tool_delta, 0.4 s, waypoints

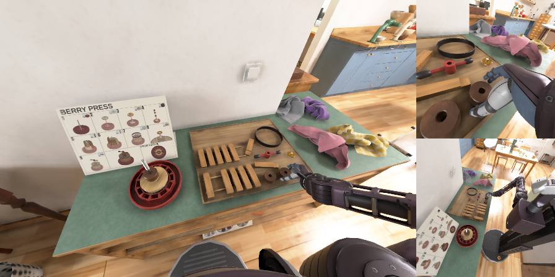R 344 552 302, -35 87 36, 72 0 69, 68, tips 13 -1 105, 20 79 106, 5 79 106, -8 34 55, -18 33 50. Base. Camera 1382, 0 73 68, 100 0 0

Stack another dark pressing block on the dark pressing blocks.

R500500500500500500490t500506500i500495500m500494500r500500499l500500500 B500500500
